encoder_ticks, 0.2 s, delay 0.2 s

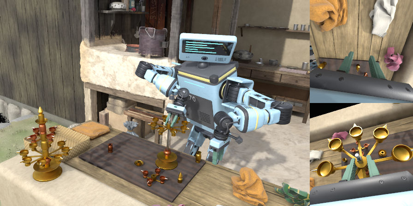R joints 124 3 -107 121 48 -81 -69, 417 75 282, 70 21 -68, 29 -96 0, 29. L joints 115 75 -100 105 91 -87 -52, 434 437 237, -1 0 -100, 99 14 -1, 43. Torso joints 466. Base. Camera 1367 1027 900, -62 -71 -34, -76 64 5
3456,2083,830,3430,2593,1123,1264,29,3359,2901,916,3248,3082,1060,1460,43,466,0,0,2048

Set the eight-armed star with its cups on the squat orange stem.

3337,2042,711,3381,2439,1136,1331,0,3359,2902,916,3249,3082,1060,1460,43,467,0,0,2048
